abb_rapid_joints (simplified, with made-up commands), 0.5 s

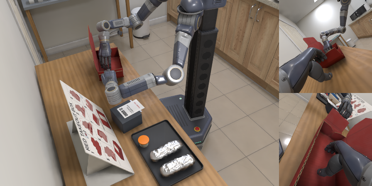R joints 25 45 -57 79 64 -78 -47, 501 -33 17, 1 0 -100, 19 98 0, 72, tips 16 3 124, 21 90 125, 5 90 125, -13 92 122, -27 94 107. L joints 49 58 -61 45 122 -99 -97, 512 231 83, -1 -62 -79, 1 79 -62, 52, tips 15 -13 125, 21 -80 125, 4 -80 125, -12 -81 121, -27 -83 109. Torso joints 586. Base. Camera 558 1266 916, -13 -73 -67, -97 24 -6
T_ROB_R: MoveAbsJ [25.4,44.7,-56.7,78.8,64.1,-77.7,-46.7], v10, fine, tool0;
T_ROB_R: g_MoveTo 72.1;
T_ROB_R: Set_thumb [15.8,2.9,124.4];
T_ROB_R: Set_index [21.0,90.5,125.4];
T_ROB_R: Set_middle [4.5,89.6,124.7];
T_ROB_R: Set_ring [-12.7,92.5,121.7];
T_ROB_R: Set_little [-27.4,93.9,107.5];
T_ROB_L: MoveAbsJ [48.7,57.8,-61.1,45.3,121.9,-99.1,-97.3], v10, fine, tool0;
T_ROB_L: g_MoveTo 52.1;
T_ROB_L: Set_thumb [15.0,-13.3,124.7];
T_ROB_L: Set_index [21.0,-80.3,125.2];
T_ROB_L: Set_middle [3.7,-80.4,124.9];
T_ROB_L: Set_ring [-12.3,-80.9,121.4];
T_ROB_L: Set_little [-27.1,-82.9,109.3];
Set_torso [585.9];
Set_base [0.0,0.0,0.0];

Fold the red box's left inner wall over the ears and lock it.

T_ROB_R: MoveAbsJ [25.4,43.9,-57.0,77.5,63.7,-77.0,-47.8], v20, fine, tool0;
T_ROB_R: g_MoveTo 73.7;
T_ROB_R: Set_thumb [14.8,2.3,124.5];
T_ROB_R: Set_index [20.5,90.6,125.4];
T_ROB_R: Set_middle [4.5,91.3,125.6];
T_ROB_R: Set_little [-28.0,93.8,107.6];
T_ROB_L: MoveAbsJ [47.8,54.1,-63.0,53.2,120.9,-91.9,-93.7], v150, fine, tool0;
T_ROB_L: g_MoveTo 51.5;
T_ROB_L: Set_thumb [15.2,-13.5,124.7];
T_ROB_L: Set_index [21.0,-79.8,125.0];
T_ROB_L: Set_middle [3.4,-80.1,125.1];
T_ROB_L: Set_ring [-12.3,-80.8,121.4];
Set_base [0.0,-0.1,0.0];
